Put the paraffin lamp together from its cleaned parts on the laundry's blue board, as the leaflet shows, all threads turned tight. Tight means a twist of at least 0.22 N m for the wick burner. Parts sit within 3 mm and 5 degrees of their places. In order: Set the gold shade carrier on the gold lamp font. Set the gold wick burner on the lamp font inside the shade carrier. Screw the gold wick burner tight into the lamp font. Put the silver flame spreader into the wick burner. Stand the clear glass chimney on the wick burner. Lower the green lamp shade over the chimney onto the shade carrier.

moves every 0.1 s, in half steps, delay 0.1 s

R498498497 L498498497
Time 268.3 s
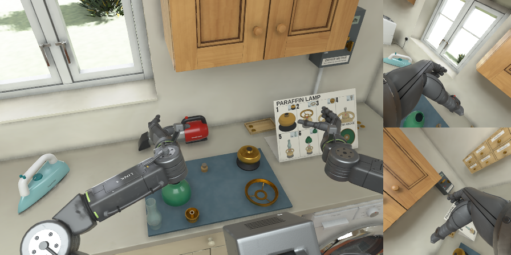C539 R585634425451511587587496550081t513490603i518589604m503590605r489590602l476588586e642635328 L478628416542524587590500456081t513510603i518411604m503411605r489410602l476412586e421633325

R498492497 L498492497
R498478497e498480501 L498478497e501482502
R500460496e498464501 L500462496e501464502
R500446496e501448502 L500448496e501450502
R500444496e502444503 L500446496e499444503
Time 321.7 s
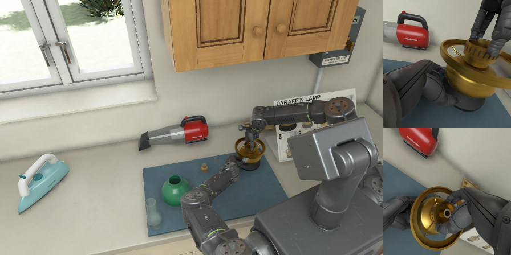C539 R555725492498596473504527596051t512508604i520571605m505571605r492533549l482533544e618650445 L545749486567564538549501413033t516492604i515430605m506463561r491466555l482467549e493696388

R505502497501638497500
R504502495501604497500
hold
hold
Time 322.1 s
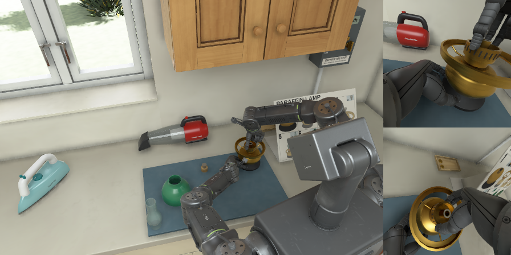C539 R555725492483597481563526573051t513507604i520571605m505571605r492534548l482534543e609650445 L545749486567564538549501413033t516492604i515429605m506463561r491466555l482467549e493696388

Rt503521497r499501499l500501499
hold
hold
R500500500500496500500t501516499i499491500m500492499r500501500
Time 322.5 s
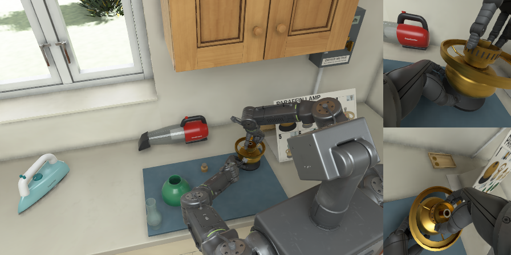C539 R555725492482597482568526569051t514508604i520571605m505571605r491535547l482535543e608650445 L545749486567564538549501413033t516492604i515429605m506463561r491466555l482467549e493696388

R500500500498486501500t500505500i500497500m500497500r501500500
R498500501498450501500t500499500i500501500m500501500
R497502502498410501500t499499500i500501500m500501500r500499500e538496499
R497502502500376500500t499498500i500502500m500502500
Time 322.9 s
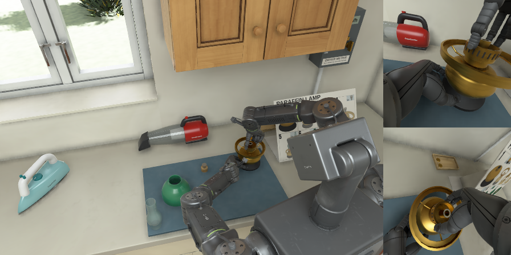C539 R555725492484597479559526577054t514506605i521573605m505573605r492535547l482535542e609650445 L545749486567564538549501413033t516492604i515429605m506463561r491466555l482467549e493696388

R497500502500360500500t499498500i500502500m500502500e552498499
R496500500500354500500t500494500i500505500m501505500r500500501l500500501
R496498500501354502500t499495500m501505500r500499503l500499503
R496500497501352502500t499497500i499502500m501503500r500501504l500498505
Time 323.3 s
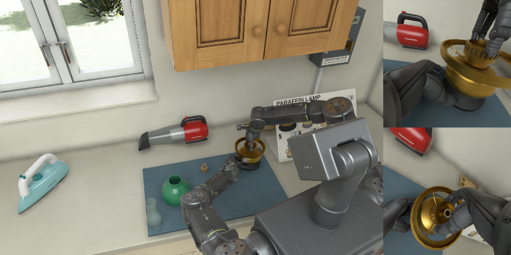C539 R555725492502596473493527596062t514502605i521577605m505577605r492535548l482535543e617650445 L545749486567564538549501413033t516492604i515429605m506463561r491466555l482467549e493696388

R497498499501352502500r500499505l500499503e534536499
R499500498501352502500m500499500
R499500498501352502500r500498503l501500501
R498502497501352502500r500500502
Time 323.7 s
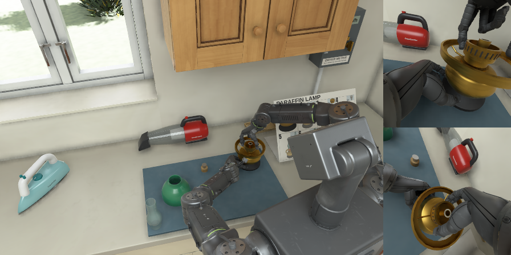C539 R555725491520596482427527563065t513501605i520578605m505578605r492533553l481534547e622654445 L545749486567564538549501413033t516492604i515429605m506463561r491466555l482467549e493696388

R498500497501352502500e466546505
R499500494499352503500l500500501
R499500494499358503500r500500501l500500501
R500500496499394503500r500500501l500500501
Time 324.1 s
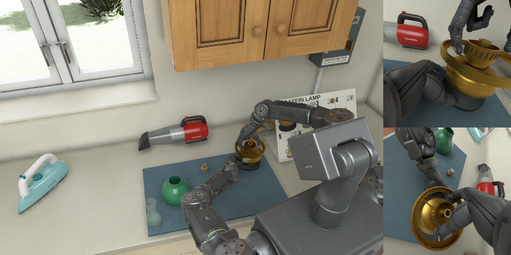C539 R555725492527596501404527494065t513501605i520578605m505578605r492534554l482533548e619662446 L545749486567564538549501413033t516492604i515429605m506463561r491466555l482467549e493696388

Rl500500501
Rl500500501
R502500499500490500500l500500501
hold
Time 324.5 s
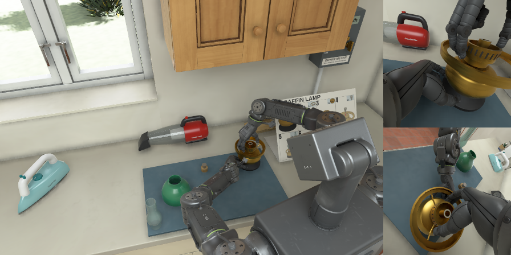C539 R555725491524597510412526460065t513501605i520578605m505578605r492533555l482533549e614665446 L545749486567564538549501413033t516492604i515429605m506463561r491466555l482467549e493696388

hold
hold
R500500500500502500500t500502500i500497500m500497500
R500500500500504500500t500508500i500495500m500495500e497494499
R500500500500508500500t500504500i500495500m500495500
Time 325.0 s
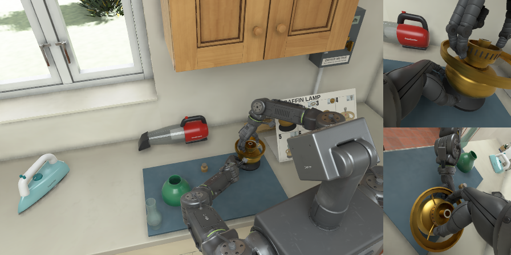C539 R555725491524597511412526459062t513501605i520576605m505576605r492533555l482533549e613665446 L545749486567564538549501413033t516492604i515429605m506463561r491466555l482467549e493696388

R500500500500512500500t500504500i500495500m500495500
R500500500500520500500t500499500i500499500m500498500
R500500500500534500500t500508500i500497500m500497500r500500499
R501500502500572500500t501517499i500493500m500493499r500500498l500500498
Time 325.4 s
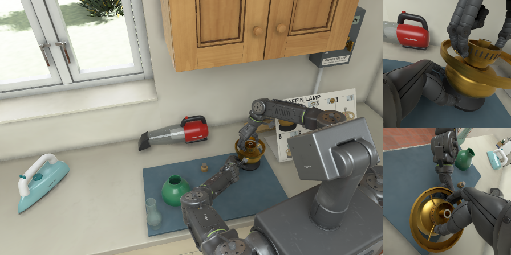C539 R555725491524597509410526466056t513504605i520572605m505573605r492533555l482533549e614664446 L545749486567564538549501413033t516492604i515429605m506463561r491466555l482467549e493696388

R503500505500610500500t502523498i499490500m500490499r500500497e546472497
R503500505500640500500l501500498
R503500505501656502500t502522497i499488499m500488498r500500498l501501498
R503502505501662502500r500500498e516444496
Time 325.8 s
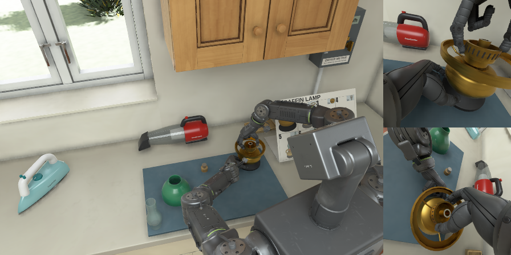C539 R555725492526596495406527519052t513508605i520572605m505572605r492533553l482533547e620661446 L546749486567564538549501413033t516492604i515429605m506463561r491466555l482467549e493696388

R505502504501664502500r500500498l500500498
R505502504501664502500i498488499r500500498l500500498
R506502503500664500500
R507502501500664500500t503521497r500500498l500500498e448472501
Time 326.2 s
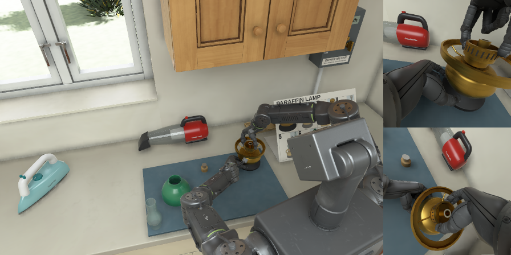C539 R555725492513596477453527584051t512508605i521571605m506572605r492533550l482534545e622653445 L545749486567564538549501413033t516492604i515429605m506463561r491466555l482467549e493696388

R507502501502664499500
R508502498502666499500
R508502498501658497500r500501499l500501499e427498500
R505502497501618497500e443506500
